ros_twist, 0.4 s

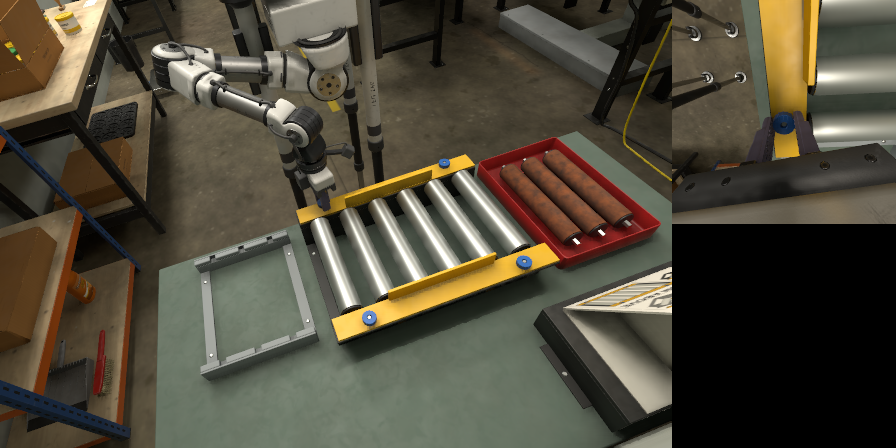R 496 -113 113, 0 1 -100, 98 19 0, 26. Base. Camera 1137 -170 768, -65 8 -76, 28 95 -15

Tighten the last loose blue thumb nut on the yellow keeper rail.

twist: {linear: {x: 0.001, y: 0.000, z: -0.001}, angular: {x: 0.01, y: 0.00, z: -0.77}}
gripper: {position: 0.041}
cmd_vel: {linear: {x: 0.000, y: 0.000}, angular: {z: 0.000}}
